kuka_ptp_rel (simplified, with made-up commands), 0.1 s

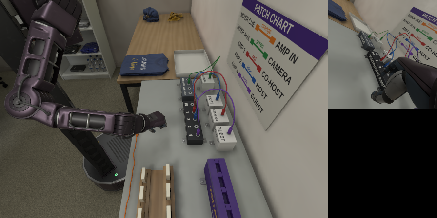R joints -53 23 52 100 98 -46 -64, 168 -474 122, 23 1 -97, 97 0 23, 27, tips 12 12 104, 13 67 105, 5 37 62, -8 34 55, -18 33 50. Torso joints 813. Base. Camera -52 -793 630, 43 54 -72, 75 -66 -4

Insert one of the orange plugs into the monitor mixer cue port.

PTP_REL {A1 0.15, A2 -2.24, A3 0.89, A4 0.36, A5 -0.75, A6 -1.13, A7 2.86}
GRIP(27.1)
